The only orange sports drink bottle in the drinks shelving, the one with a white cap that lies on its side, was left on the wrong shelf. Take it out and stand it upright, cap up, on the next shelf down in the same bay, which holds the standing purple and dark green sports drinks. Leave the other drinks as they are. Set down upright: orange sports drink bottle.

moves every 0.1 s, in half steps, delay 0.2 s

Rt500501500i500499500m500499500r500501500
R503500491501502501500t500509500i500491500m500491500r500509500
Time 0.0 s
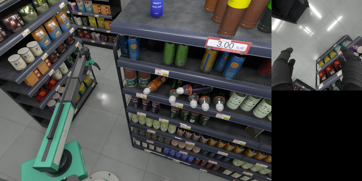C551 R376786549500600500410500457126t518426647i518574647m482574647r482426647e376725524

R509500478503506506500t500512500i500488500m500488500r500512500
R517498458506512511500t500511500i500489500m500489500r500511500
R525498438509518514500t500508499i500490499m500490499r500510499
R527496424511522518500t500506500i500489500m500489500r500511500
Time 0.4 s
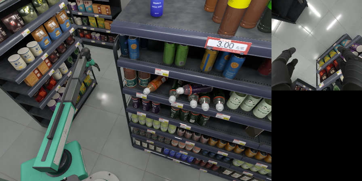C551 R377786546497600502408498460112t518436647i518564647m482564647r482436647e378725522

R529494415512526519500t500505500i500489500m500489500r500511500
R531492414514526521500t500506500i500488500m500488500r500512500
R531488411512526522500t500507500i500489500m500489500r500511500
R532486412514524524500t500508500i500489500m500489500r500511500
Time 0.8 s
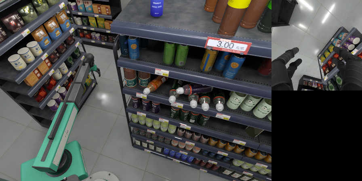C551 R383785529485598512404488476092t518444647i518551647m482551647r482449647e389725500

R535482412514524524500t500508500i500489500m500489500r500511500
R538480412514524524500t500509500i500495500m500495500r500505500
R538478412514524524500t500509500i500495500m500495500r500505500
R539476411514522524500t500509500i500498500m500498500r500502500
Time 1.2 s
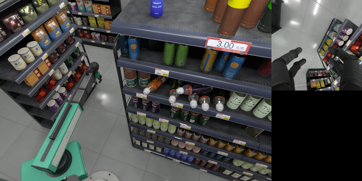C551 R390781510471592526404472493069t518453647i518539647m482539647r482461647e402725473

R542472411514522524500t500502500i500492499m500492499r500508499
R545470411512522525500t500510498i500481496m500481496r500519496
R545468411512520525500t500504499i500495499m500495499r500505499
R548466413512518525500t500502500i500506501m500506501r500494501
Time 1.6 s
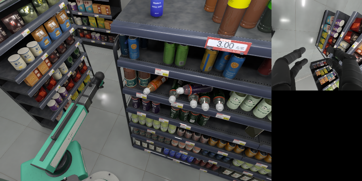C551 R399775491461582542411455505056t518462647i518533646m482533646r482467646e413725445

R549464415511518526500i500511502m500511502r500489502
R552464415510518528500
R552464415508516527500
R554464419507514528500
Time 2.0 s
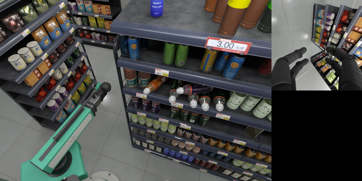C551 R409767472452569555424437513053t518465646i518534647m482534647r482466647e425725419

R556462421505512530500
R559462424505512530500
R562460427505512530500
R565460432505512530500
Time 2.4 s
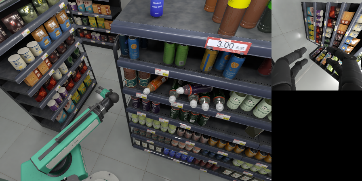C551 R422758453445554564441421516054t518465646i518535647m482535647r482465647e437725398

R568460435507512528500
R570458437508514527500
R573456439509516525500
R576456445509516525500
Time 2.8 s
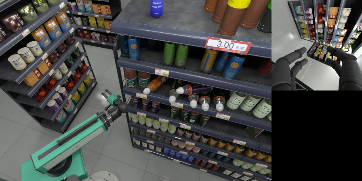C551 R436748438442539572461409517054t518465646i518535647m482535647r482465647e450725381

R579456450511516524500
R582456456512518522500
R582458459512518522500
R584458463511518521500
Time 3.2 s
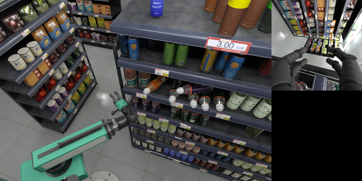C551 R454738426446522581481403513054t518465646i518535647m482535647r482465647e463725367

R588458467512520519500
R589458468512520519500
R589458471513518518500
R585462473513516518500
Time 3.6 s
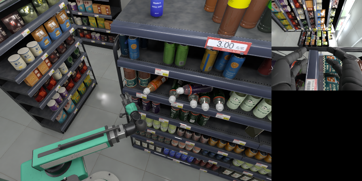C551 R473728418456506590498400506054t518465646i518535647m482535647r482465647e475725356

R575466475512516517500
R560472479510512512500
R541480486506508508500
R524490492503506506500
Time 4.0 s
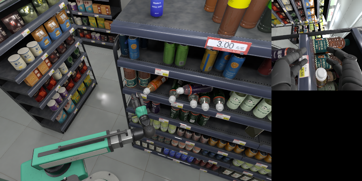C551 R491720412468493594511401496054t518465646i518535647m482535647r482465647e486725349

hold
hold
hold
hold
hold
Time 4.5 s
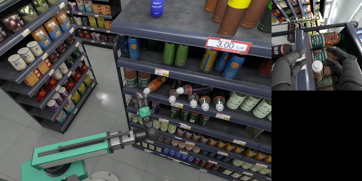C551 R496718411471490595514401494054t518465646i518535647m482535647r482465647e489725347

R506500508
R514500521500498500500
R521502530
R524502533499498499500
R522502529
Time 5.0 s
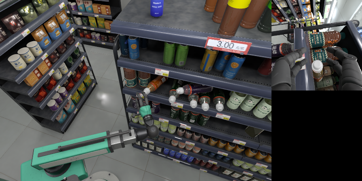C551 R498718414470490595514401494054t518465646i518535647m482535647r482465647e491725349

R518502525t500504500i500496500m500496500r500504500
R514500521500498500500t500512500i500488500m500488500r500512500
R512500517t500512500i500488500m500488500r500512500
Rt500512500i500488500m500488500r500512500
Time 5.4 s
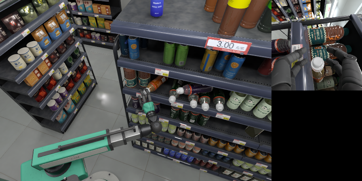C551 R502719420469491595513401495051t518467647i518534647m482534647r482466647e497725354

Rt500505500i500495500m500498500r500505500
Rt500502499i500495498m500492498r500507498
R502500504t500506497i500489495m500483494r500515495
Rt500512494i500481491m500474490r500524490
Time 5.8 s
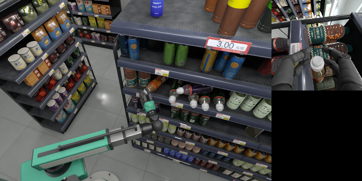C551 R503719421468491594513401495026t518479647i518522647m482528648r482475647e499725356

Ri500483493m500474490r500524491
Rt500507497i500490496
Rt500502500i500497500
hold
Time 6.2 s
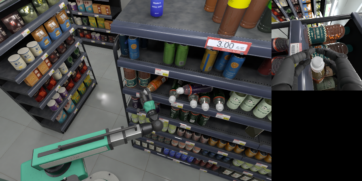C551 R503719421468491594513401495000t518490641i518504639m482526646r482476646e499725356

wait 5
R498496496502500504500
R493490490502498510500
R487484485503498514500
R481480482503498517500
